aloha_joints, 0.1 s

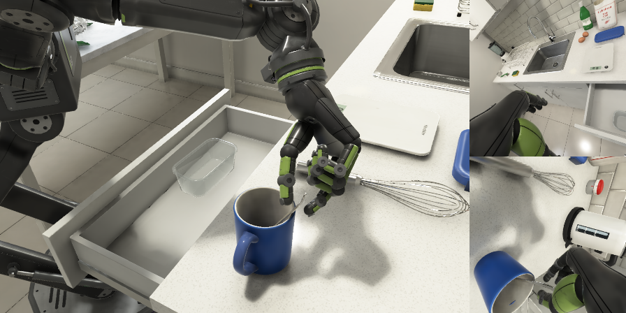R joints -29 130 6 75 88 -72 5, 412 -657 1030, -58 -54 -62, 82 -40 -42, 7, tips 15 31 124, 15 62 125, 6 44 74, -10 40 66, -21 39 60. L joints 140 5 -80 84 102 -102 82, 354 -72 1234, 0 0 -100, -100 0 0, 96, tips 15 12 123, 21 -106 124, 4 -106 125, -13 -107 122, -28 -104 102. Torso joints 337. Camera 256 -973 1354, 19 78 -59, 96 -26 -4
[2.450, 0.085, -1.399, 1.471, 1.788, -1.780, 1.430, 1.00, 0.015, 0.012, 0.123, 0.021, -0.106, 0.124, 0.004, -0.106, 0.125, -0.013, -0.107, 0.122, -0.028, -0.104, 0.102, -0.501, 2.261, 0.103, 1.302, 1.536, -1.259, 0.085, 0.07, 0.015, 0.031, 0.124, 0.015, 0.062, 0.125, 0.006, 0.044, 0.074, -0.010, 0.040, 0.066, -0.021, 0.039, 0.060, 0.337]

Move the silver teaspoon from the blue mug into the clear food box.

[2.451, 0.084, -1.399, 1.471, 1.788, -1.780, 1.430, 1.00, 0.015, 0.012, 0.123, 0.021, -0.106, 0.124, 0.004, -0.106, 0.125, -0.013, -0.107, 0.122, -0.028, -0.104, 0.102, -0.503, 2.261, 0.104, 1.302, 1.537, -1.259, 0.086, 0.01, 0.015, 0.036, 0.124, 0.016, 0.057, 0.125, 0.006, 0.044, 0.075, -0.010, 0.039, 0.066, -0.022, 0.039, 0.060, 0.337]
